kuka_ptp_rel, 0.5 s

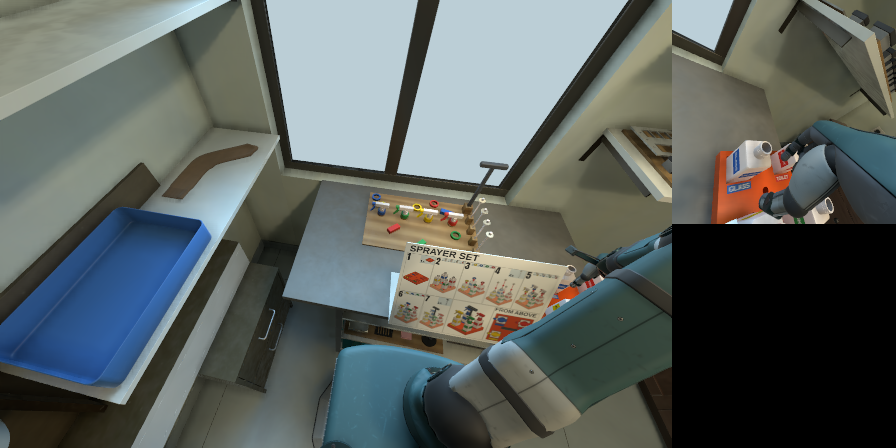R joints 50 36 104 1 -3, 459 -451 191, -1 -3 -100, 67 -74 2, 34, tips 15 13 124, 15 80 125, 6 43 74. Torso joints 671. Base. Camera 14 186 855, 60 11 -79, 19 -98 0

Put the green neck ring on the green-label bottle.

PTP_REL {A1 -10.73, A2 3.02, A3 -7.33, A4 4.89, A5 0.81}
GRIP(34.2)
